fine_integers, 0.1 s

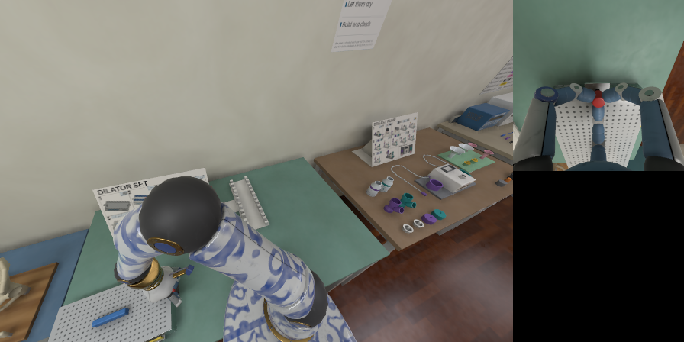R 236 343 68, -4 -4 -100, -87 49 2, 12, tips 0 -14 131, 12 7 131, -13 7 131. Base. Camera 17 123 769, 67 -25 -70, -34 -94 0
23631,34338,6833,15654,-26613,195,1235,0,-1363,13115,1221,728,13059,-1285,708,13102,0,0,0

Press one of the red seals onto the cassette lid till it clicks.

23635,34352,6280,15655,-26613,193,0,0,137,11975,-590,-261,11719,726,-561,11111,1,0,0
